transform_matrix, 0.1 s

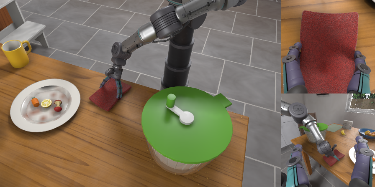R 259 -203 1098, 42 90 -7, 90 -41 11, 83, tips 0 -50 96, 8 49 97, -8 49 97. L 409 -7 811, 54 18 -82, 25 -97 -5, 83, tips 0 49 96, 8 -47 97, -8 -51 96. Camera 708 528 1498, -43 -49 -76, -76 65 0
right matrix: -0.066 0.904 0.423 0.259 0.108 -0.415 0.904 -0.203 0.992 0.105 -0.070 1.098; gripper: 0.083; thumb: 0.000 -0.050 0.096; index: 0.008 0.049 0.097; middle: -0.008 0.049 0.097
left matrix: 0.802 0.246 0.544 0.409 0.175 -0.968 0.180 -0.007 0.571 -0.049 -0.820 0.811; gripper: 0.083; thumb: 0.000 0.049 0.096; index: 0.008 -0.047 0.097; middle: -0.008 -0.051 0.096

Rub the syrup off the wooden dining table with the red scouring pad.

right matrix: -0.066 0.904 0.422 0.259 0.108 -0.414 0.904 -0.203 0.992 0.106 -0.070 1.098
left matrix: 0.801 0.246 0.546 0.410 0.175 -0.968 0.180 -0.007 0.573 -0.049 -0.818 0.811; thumb: 0.000 0.047 0.097; middle: -0.008 -0.049 0.097
